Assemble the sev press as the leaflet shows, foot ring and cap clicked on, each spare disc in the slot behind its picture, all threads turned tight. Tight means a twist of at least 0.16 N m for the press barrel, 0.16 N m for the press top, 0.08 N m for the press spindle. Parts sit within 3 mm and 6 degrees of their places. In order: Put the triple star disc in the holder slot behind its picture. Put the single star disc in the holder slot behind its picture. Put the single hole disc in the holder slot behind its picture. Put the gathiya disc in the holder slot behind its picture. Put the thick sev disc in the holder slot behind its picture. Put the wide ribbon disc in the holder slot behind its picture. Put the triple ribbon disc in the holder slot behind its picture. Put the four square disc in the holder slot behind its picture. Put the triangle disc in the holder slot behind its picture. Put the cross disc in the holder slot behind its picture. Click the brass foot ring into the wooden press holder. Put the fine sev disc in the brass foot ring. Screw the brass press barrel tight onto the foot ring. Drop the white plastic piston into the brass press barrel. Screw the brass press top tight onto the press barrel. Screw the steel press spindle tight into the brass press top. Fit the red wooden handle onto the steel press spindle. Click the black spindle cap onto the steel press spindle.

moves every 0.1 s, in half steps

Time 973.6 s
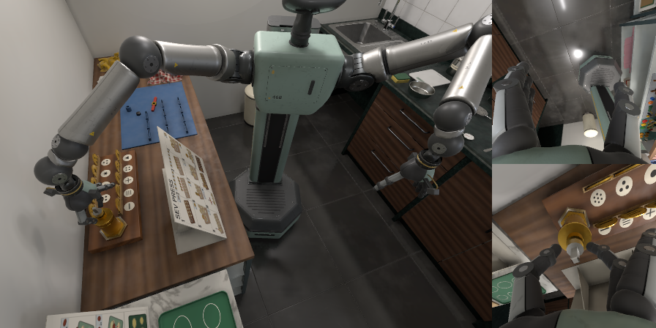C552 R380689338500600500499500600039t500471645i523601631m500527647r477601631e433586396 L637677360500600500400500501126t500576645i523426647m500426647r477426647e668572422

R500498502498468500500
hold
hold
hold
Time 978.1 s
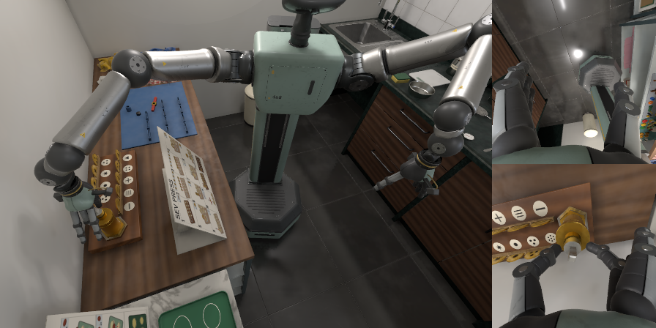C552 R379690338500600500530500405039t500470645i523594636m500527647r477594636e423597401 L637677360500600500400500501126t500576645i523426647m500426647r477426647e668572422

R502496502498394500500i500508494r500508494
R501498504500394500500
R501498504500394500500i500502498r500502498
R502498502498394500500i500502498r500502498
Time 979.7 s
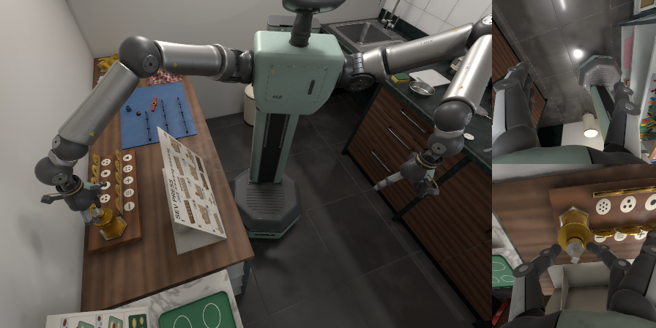C552 R380690338500600500461500592039t500470645i523603629m500527647r477603629e432586396 L637677360500600500400500501126t500576645i523426647m500426647r477426647e668572422

R502498502498438500500
R501498504498468500500e498502500
hold
hold
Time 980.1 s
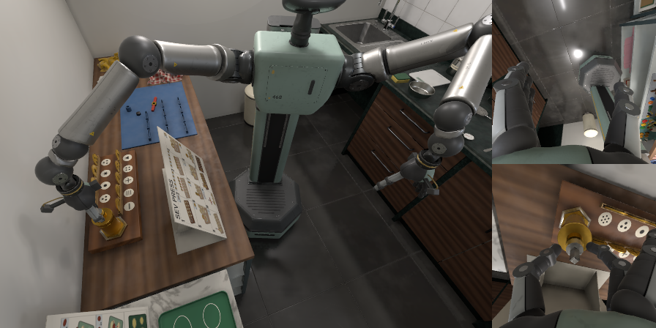C552 R380690338500600500436500576039t500470645i523603629m500527647r477603629e432586397 L637677360500600500400500501126t500576645i523426647m500426647r477426647e668572422

hold
R500498500500502502500t500503500m500498500
R500498500500506502500t500506500m500495500
R500498502500508500500t500509500m500491500
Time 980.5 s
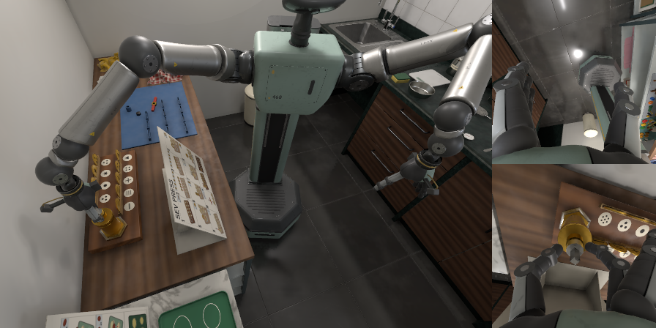C552 R380690338500600500438500578033t500474645i523603629m500524647r477603629e432586396 L637677360500600500400500501126t500576645i523426647m500426647r477426647e668572422

R500498502500508500500t500506500m500495500
R502498502500510500500t500506500m500495500
R502496500500514500500t500502499m500496499
R502498502500526500500t500505498i500496503m500490497r500496503
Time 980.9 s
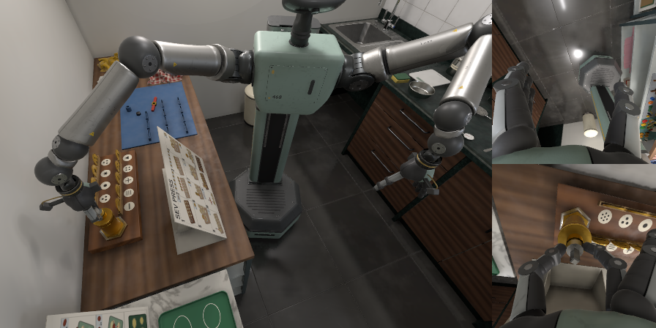C552 R379690338500600500446500584025t500479645i523603629m500521647r477603629e432586397 L637677360500600500400500501126t500576645i523426647m500426647r477426647e668572422

R502498502500544500500t500508497i500494505m500485495r500494505
R502498502500572500500t500507497i500494505m500487495r500494505
R502496500500596500500t500506498i500494505m500489496r500494505
R504496501500608500500t500506498i500494505m500488496r500494505
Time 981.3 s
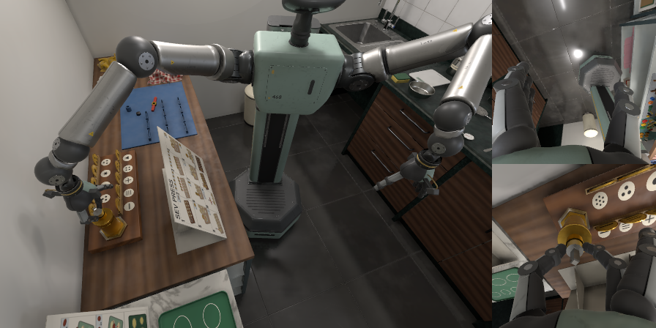C552 R379690338500600500502500600023t500480644i523595635m500520647r477595635e430587398 L637677360500600500400500501126t500576645i523426647m500426647r477426647e668572422

R504496501502612500500t500507498i500493505m500486495r500493505
R504496499502612500500i500493504m500485494r500493504
R504496499500612500500i500493504r500493504
R504496499500608500500i500493504r500493504
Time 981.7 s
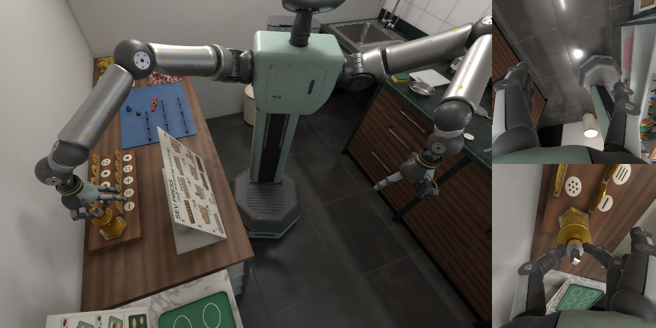C552 R379691339500600500577500564023t500480644i523587640m500520646r477587640e426590400 L637677360500600500400500501126t500576645i523426647m500426647r477426647e668572422

R503496496500608500500i500493504m500485495r500493504
R503496496500608502500i500493504r500493504
R503496496500610502500
R503496494500608500500
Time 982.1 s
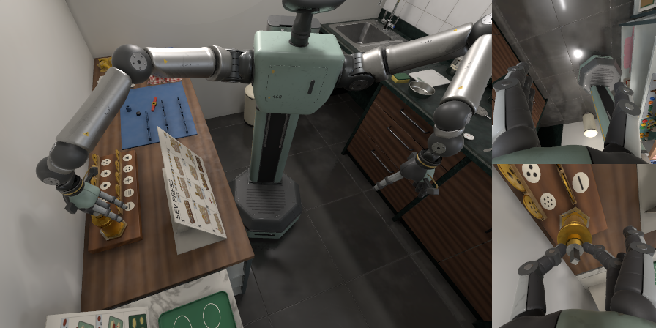C552 R379691339500600500599500486023t500480645i523580645m500520646r477580645e423594401 L637677360500600500400500501126t500576645i523426647m500426647r477426647e668572422

R501496494500608500500
R499496496500610500500
R499496496500612500500
R498496498500610500500
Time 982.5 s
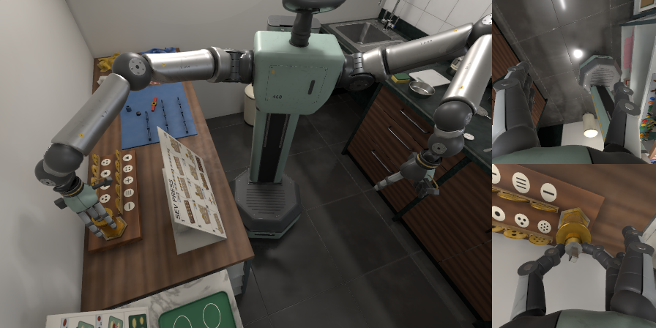C552 R380691338500600500564500423023t500478645i523579645m500519646r477579645e422599401 L638677360500600500400500501126t500576645i523426647m500426647r477426647e668572422

R500498500500610500500t500510496m500487495e501512492
R500498500500612502500
R500496500502608502500e505504493
R500498500500588500500
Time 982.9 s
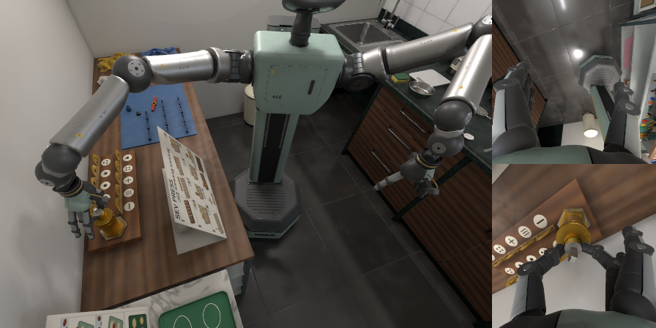C552 R379691338500600500486500401023t500478645i523579645m500518646r477579645e421601400 L637677360500600500400500501126t500576645i523426647m500426647r477426647e668572422

R502496500500562500500e505500495
R502496500500532500500t500510497m500489496
hold
hold
